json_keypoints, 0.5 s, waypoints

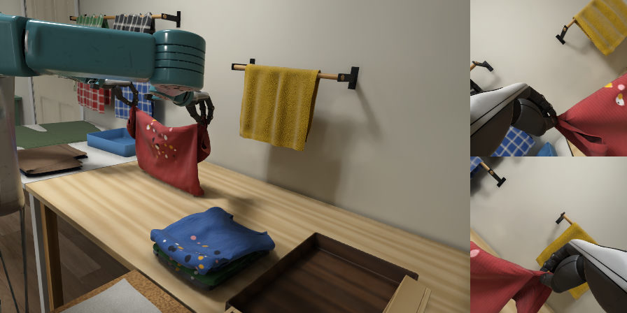R 622 -195 272, 49 5 -87, 86 9 49, 0, tips 16 43 123, 23 53 125, 4 52 124. L 623 187 270, 49 -7 -87, -86 13 -50, 0, tips 15 -44 122, 22 -58 125, 4 -56 124. Base. Camera -112 -892 462, 76 58 -28, 62 -78 8
{"right": {"points": [563.1, -201.3, 376.0, 613.6, -196.1, 266.8, 630.9, -194.4, 276.7], "thumb": [15.7, 42.7, 122.8], "index": [22.9, 53.0, 125.1], "middle": [3.9, 51.9, 123.9]}, "left": {"points": [563.7, 195.1, 373.8, 614.1, 188.2, 264.6, 631.2, 185.7, 274.5], "thumb": [15.3, -44.2, 122.1], "index": [21.6, -57.7, 124.7], "middle": [4.4, -55.9, 123.7]}, "base": [0.0, 0.0, 0.000]}

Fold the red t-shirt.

{"right": {"points": [523.1, -201.0, 332.0, 564.7, -196.8, 219.0, 583.0, -194.9, 227.7], "thumb": [17.8, 58.5, 115.9], "index": [20.4, 40.7, 119.8], "middle": [4.6, 49.1, 121.8]}, "left": {"points": [523.5, 194.3, 330.3, 565.0, 188.5, 217.5, 583.0, 185.9, 226.0], "thumb": [17.0, -57.5, 116.1], "index": [20.4, -46.2, 120.5], "middle": [4.6, -52.2, 122.0]}, "base": [-0.1, 0.1, 0.000]}
